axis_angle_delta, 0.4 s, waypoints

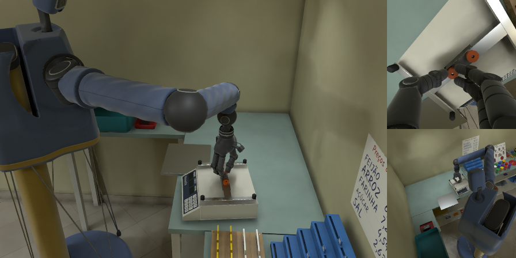R 606 -481 129, 1 0 -100, -95 -32 -1, 12, tips 0 -19 176, 15 16 177, -15 17 177. Base. Camera -79 -1553 1048, 39 78 -49, 89 -45 -1

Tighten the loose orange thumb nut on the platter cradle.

position: -0.1 -0.2 0.0; rotation: 0.00 0.00 -1.00 45.4; gripper: 0.0; thumb: 0.0 1.0 -0.4; index: 0.0 -0.4 -0.2; middle: 0.0 -0.5 -0.2
base: 0.0 0.0 0.0
